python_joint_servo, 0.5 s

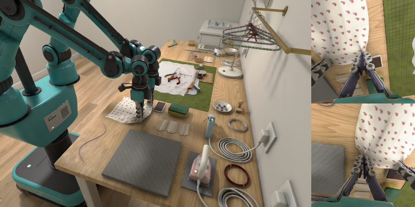R joints -20 39 125 0 90 23, 584 23 38, 0 0 -100, 6 100 0, 2. L joints -3 35 128 0 90 0, 591 148 38, 0 0 -100, 5 100 0, 3. Torso joints 12. Camera 830 -562 579, -23 77 -59, 95 31 4
right.servo_j([-0.350, 0.675, 2.189, -0.001, 1.571, 0.409])
right.gripper.move(0.002)
left.servo_j([-0.055, 0.611, 2.242, -0.002, 1.569, 0.002])
left.gripper.move(0.003)
torso.move(0.012)

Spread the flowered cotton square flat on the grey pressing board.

right.servo_j([-0.347, 0.665, 2.171, -0.002, 1.571, 0.406])
right.gripper.move(0.003)
left.servo_j([-0.057, 0.601, 2.221, -0.003, 1.568, 0.004])
left.gripper.move(0.005)
